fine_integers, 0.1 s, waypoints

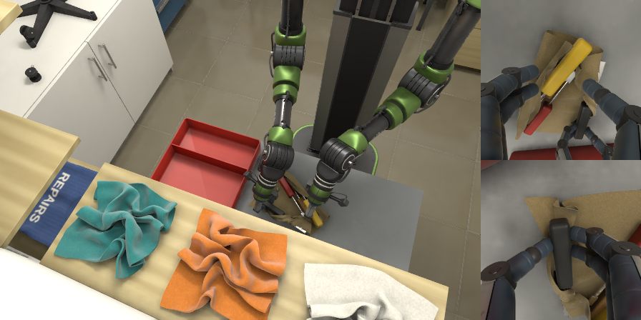R 525 -145 29, 0 0 -100, -97 25 0, 16, tips 0 -17 144, 12 17 146, -12 17 146. L 501 17 87, 1 0 -100, 98 -22 1, 49, tips 0 33 146, 12 -32 146, -12 -32 147. Base. Camera 951 33 1183, -42 -24 -88, -38 92 -8
52467,-14530,2916,-19178,24882,45,1605,0,-1655,14437,1151,1653,14635,-1152,1667,14643,50064,1662,8710,24501,19618,100,4854,0,3345,14563,1152,-3197,14613,-1151,-3243,14659,0,0,0

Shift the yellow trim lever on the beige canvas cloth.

52429,-14501,2945,-19191,24903,63,142,0,348,13538,1151,76,14015,-1152,62,14030,50060,1621,8689,24469,19646,19,4805,0,3269,14489,1151,-3232,14619,-1151,-3230,14699,-34,-3,-1
